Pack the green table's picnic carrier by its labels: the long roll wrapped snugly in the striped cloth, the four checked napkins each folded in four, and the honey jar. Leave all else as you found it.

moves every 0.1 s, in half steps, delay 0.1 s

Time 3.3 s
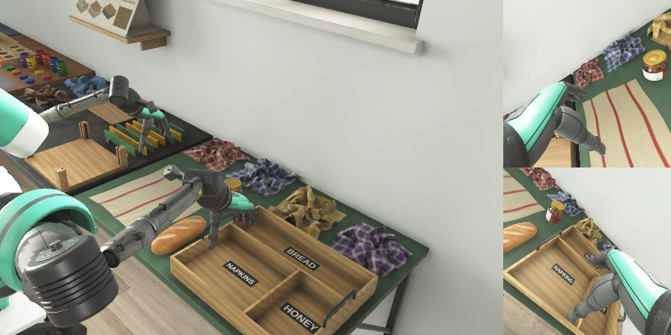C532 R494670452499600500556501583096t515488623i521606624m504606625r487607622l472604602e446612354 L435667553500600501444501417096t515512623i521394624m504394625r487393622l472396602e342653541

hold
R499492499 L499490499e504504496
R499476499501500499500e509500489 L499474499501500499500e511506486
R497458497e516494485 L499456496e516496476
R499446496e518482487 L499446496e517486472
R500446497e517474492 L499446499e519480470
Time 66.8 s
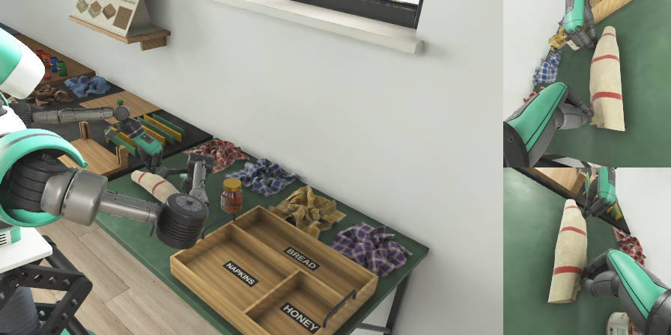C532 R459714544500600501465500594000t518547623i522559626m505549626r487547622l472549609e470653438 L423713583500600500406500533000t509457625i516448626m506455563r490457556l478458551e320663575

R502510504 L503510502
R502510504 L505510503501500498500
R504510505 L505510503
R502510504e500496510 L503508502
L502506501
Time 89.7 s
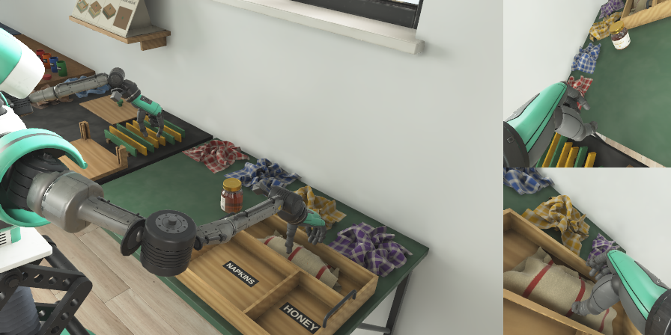C532 R542702483500600500570500571069t515502624i521596627m504576625r487575621l473581609e468639405 L424683597500600500400500499015t516474625i515432625m506456574r490460566l478461560e319652579

Rt500505500m500496500r500495500l500495500
Rt500505500i500509498m500496500r500495500l500495500
Rt500506500m500496500r500495500l500494500
Rm500496500r500495500l500495500
Rt500506500m500496500r500495500l500495500
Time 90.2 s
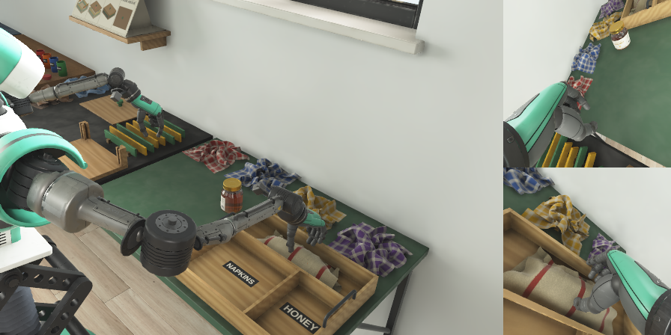C532 R542702483500600500570500571060t515510624i521601626m504570625r487567622l473575609e468639405 L424683597500600500400500499015t516474625i515432625m506456574r490460566l478461560e319652579

Rt500505500m500496500r500495500l500495500
Rt500505500m500496500r500495500l500495500
Rt500505500m500496500r500495500l500495500
Rt499505500m500496500r500495500l500495500
Rt499505500m500496500r500495500l500495500
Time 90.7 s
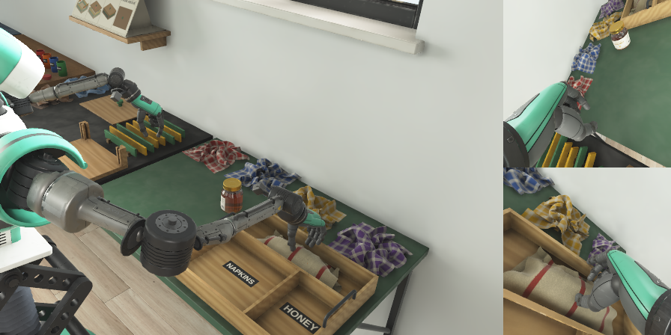C532 R542702483500600500570500571051t516518624i521602625m504564625r487559622l472567609e468639405 L424683597500600500400500499015t516474625i515432625m506456574r490460566l478461560e319652579

Rt500505500m500496500r500495500l500495500
Rt500505500m500496500r500495500l500495500
Rt500505500m500496500r500495500l500495500
Rt500505500m500496500l500495500
Rt500505500m500495500l500495500
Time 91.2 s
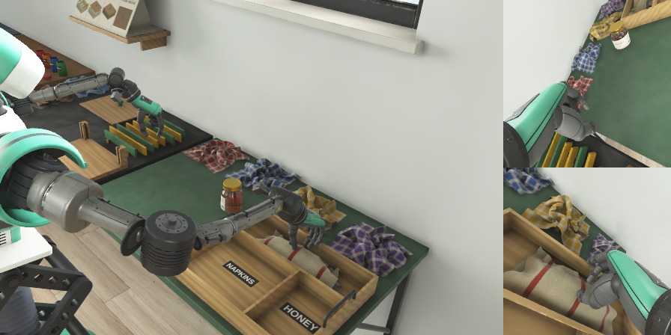C532 R542702483500600500570500571041t515525624i521602625m504558625r487552622l472559609e468639405 L424683597500600500400500499015t516474625i515432625m506456574r490460566l478461560e319652579

Rt500505500m500495500l500495500
Rt500505500m500495500l500496500
Rt500505500m500496500
Rt500505500m500495500r500497500l501496500
Rt500505500m500495500r500496500l501495500
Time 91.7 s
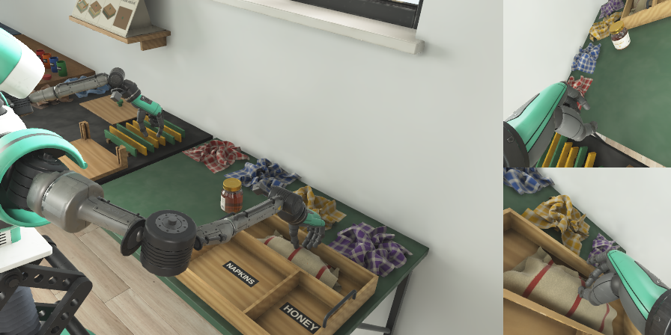C532 R542702483500600500570500571030t515532625i521602625m504551625r487551622l472553609e468639405 L424683597500600500400500499015t516474625i515432625m506456574r490460566l478461560e319652579

Rt500505500m500496500
Rt500505500l500498500
Rt500505500
Rt500505500
Rt500505500
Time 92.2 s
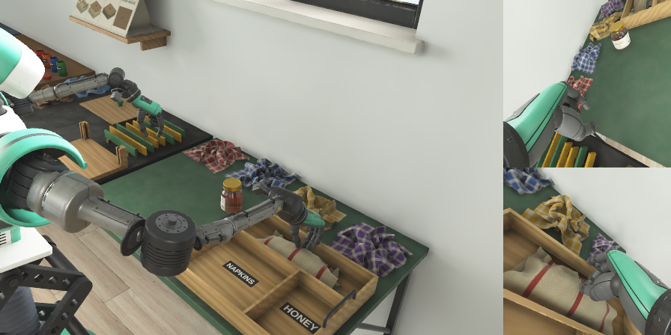C532 R542702483500600500570500571021t515539625i521602625m504547625r487547622l472549609e468639405 L424683597500600500400500499015t516474625i515432625m506456574r490460566l478461560e319652579

Rt500506500
Rt499506500
Rt499506499
Rt500506498i500497501m500497499r500522500l499515501
Rt500502499i500501500m500498499r500518500l500519500
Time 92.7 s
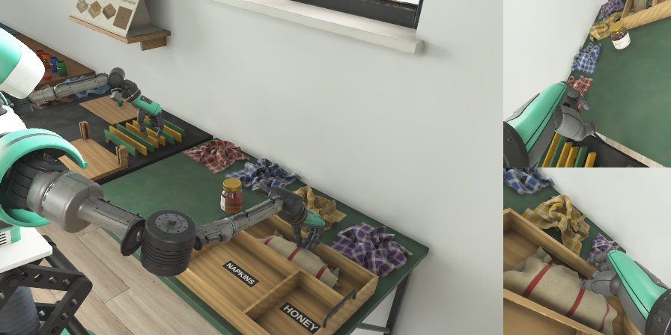C532 R542702483500600500570500571017t515544625i521602625m504549626r487547622l472549609e468639405 L424683597500600500400500499015t516474625i515432625m506456574r490460566l478461560e319652579

Rt500503499i500497500r500497500l500501500
Ri500499500r500494500l501492499
Rr501494499l501492499
Rr501496499l501494499
Rr500494500l500496500
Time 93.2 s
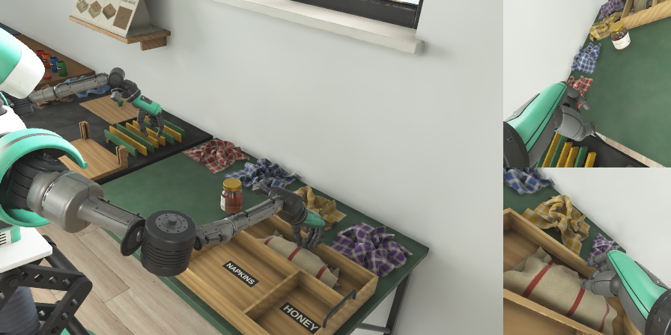C532 R542702483500600500570500571012t516545625i520596627m504548626r487555622l472553609e468639405 L424683597500600500400500499015t516474625i515432625m506456574r490460566l478461560e319652579

Ri501506498r500498500l500497500
Rt500508498m501497499r500519500l500516501
Rt500513496i500503500m501495498r500520500l501522500
Rt500515494i499500500m501495497
Ri500499500m500495497l501509499
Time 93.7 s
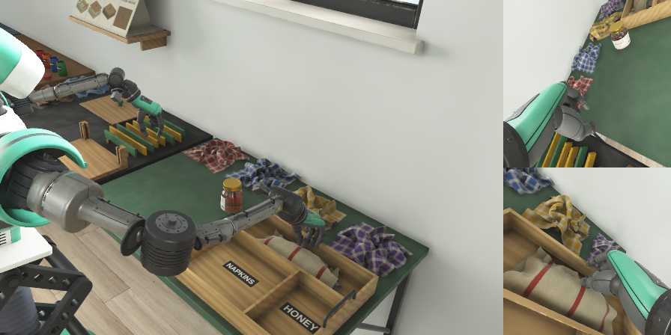C532 R542702483500600500570500571006t517552623i521598627m504547626r487567622l472567610e468639405 L424683597500600500400500499015t516474625i515432625m506456574r490460566l478461560e319652579

Rt498493502i500505499m500501500r500499500l500499499
Rt498486504i501500499m500506501r500494500l500495500
Rt498486504m500506501
Ri500497499r500494500l500495500
Ri500497499r500494500l500495500
